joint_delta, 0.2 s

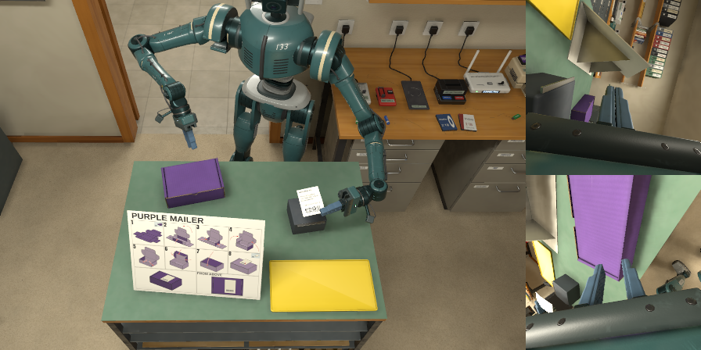R joints 61 62 -69 123 69 -59 94, 448 -163 1023, 37 42 -83, -46 -69 -55, 26. L joints 12 43 6 74 124 -61 6, 549 385 1039, 70 -71 -7, 4 -5 100, 0. Torso joints 486. Base. Camera 1327 443 2269, -55 -20 -81, -37 93 2

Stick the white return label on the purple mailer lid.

R503498498500501497484500 L493493497519494514506500 B500500500
